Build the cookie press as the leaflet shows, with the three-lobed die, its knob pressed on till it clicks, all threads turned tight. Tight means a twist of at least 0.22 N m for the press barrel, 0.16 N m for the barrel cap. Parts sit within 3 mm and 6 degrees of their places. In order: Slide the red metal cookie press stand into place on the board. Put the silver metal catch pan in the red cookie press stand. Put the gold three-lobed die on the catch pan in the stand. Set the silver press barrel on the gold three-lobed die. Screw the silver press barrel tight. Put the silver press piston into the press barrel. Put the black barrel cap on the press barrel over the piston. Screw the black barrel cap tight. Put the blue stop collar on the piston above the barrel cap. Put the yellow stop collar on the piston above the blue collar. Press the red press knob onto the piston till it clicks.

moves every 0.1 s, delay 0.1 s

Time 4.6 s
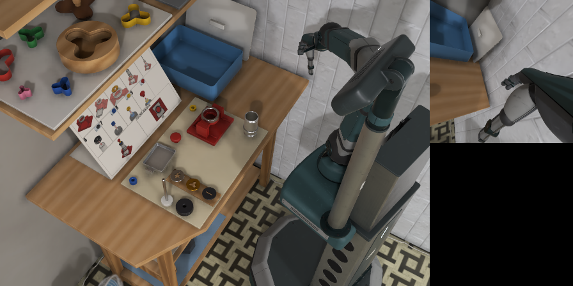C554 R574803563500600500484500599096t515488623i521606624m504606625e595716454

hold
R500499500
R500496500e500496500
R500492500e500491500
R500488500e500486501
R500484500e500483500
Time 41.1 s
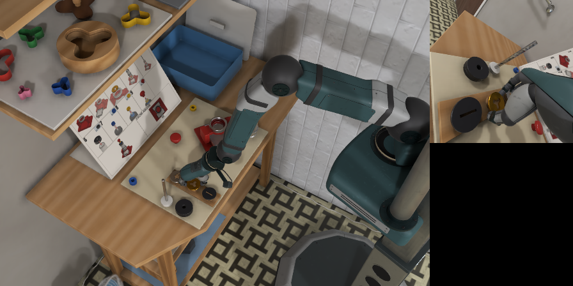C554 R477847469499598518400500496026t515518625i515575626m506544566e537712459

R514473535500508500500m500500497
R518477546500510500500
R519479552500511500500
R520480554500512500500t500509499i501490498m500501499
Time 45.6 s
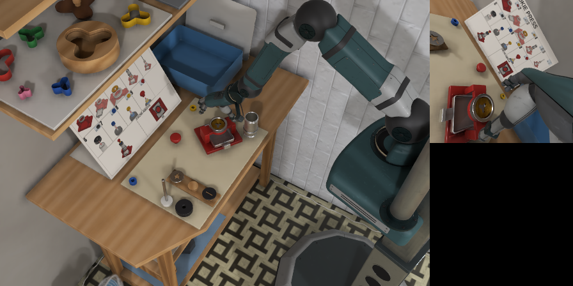C554 R497825520506599516406500535096t515488623i521605624m504602625e555694484

hold
hold
R508500502497507504500t500517502i500488501m500488500
R517501503494515509500m500488500
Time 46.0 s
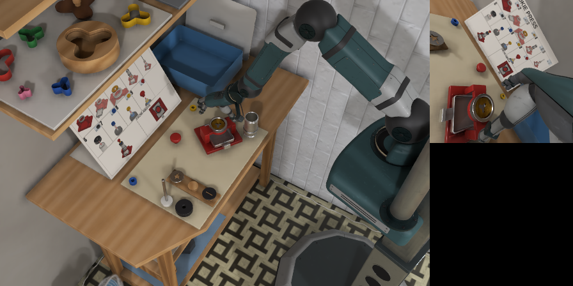C554 R498825521504599514408498539096t515491623i521602625m504604625e556694484

R523502503492520512500t500516501i500488500m500488500
R526502504491523514500t500504500i500491500m500489500
R528502505490524516500t500504500i500496500m500495500
R528503505490524516500i500496500m500495500
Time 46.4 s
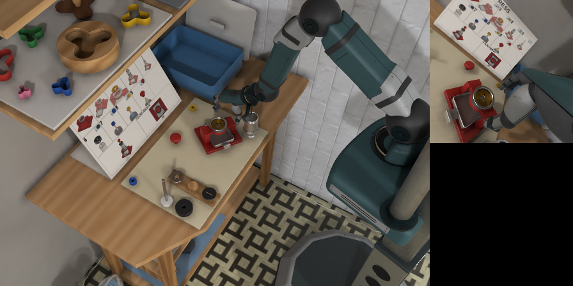C554 R510826522483599501431487571068t515506625i521588626m504589625e559693488

R529503504490523517500t500504500i501500500m500501500
R529504504490523517500t500508500i500497500m500499500
R529504504490522518500t500501500i500499500m500499500
R529504504490522518500t500504500i500496500m500496500
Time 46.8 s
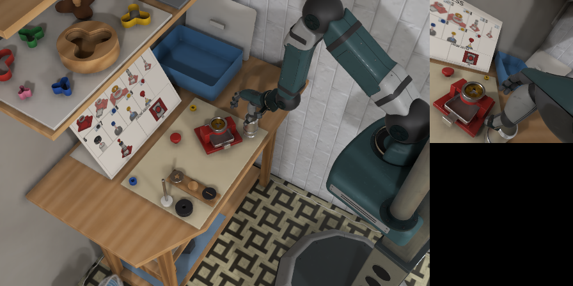C554 R519827523460592497459485590061t515511625i521586626m504588625e561697494

R529505504490522519500t500496500i500501500m500499500
R529505503490521519500i500501500
R527504502491519518500
R524504503492517517500
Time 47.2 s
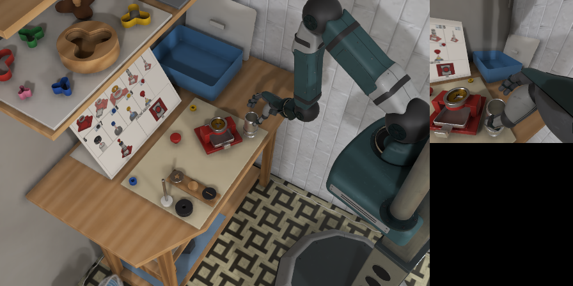C554 R531828524436577501493492599064t515508625i521586626m504587625e563705501

R520504502494514515500
R516503502495511512500
R509502501497506507500
hold
